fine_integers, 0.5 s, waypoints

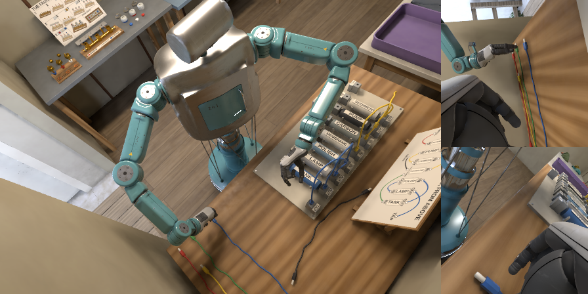R 467 -275 60, 0 0 -100, -34 94 0, 18, tips 15 24 124, 15 70 125, 7 44 74. L 523 100 167, 75 -19 -63, 23 97 -2, 18, tips 15 -24 125, 16 -70 125, 6 -44 74. Base. Camera 795 -135 1147, -50 4 -87, 42 89 -20
46671,-27537,5998,5458,-30907,21,1776,1491,2410,12441,1528,7012,12517,657,4359,7378,52312,10021,16685,2562,22419,-1492,1779,1501,-2402,12470,1551,-7000,12537,625,-4361,7413,0,0,0

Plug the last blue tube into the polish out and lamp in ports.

46288,-26680,1471,5406,-30902,50,1792,1490,2421,12441,1512,6984,12517,654,4365,7394,52338,10011,16707,2562,22418,-1495,1760,1502,-2380,12491,1542,-7043,12543,631,-4329,7368,0,9,0
